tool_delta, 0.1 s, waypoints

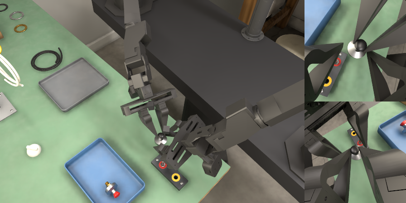R 23 619 359, 31 69 -66, -90 -1 -43, 16. L 33 645 345, -53 77 36, 56 -1 83, 50. Camera 706, 1 80 60, 100 -1 0

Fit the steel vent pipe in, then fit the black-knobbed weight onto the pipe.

R500500500500500500490 L500500500500500500495
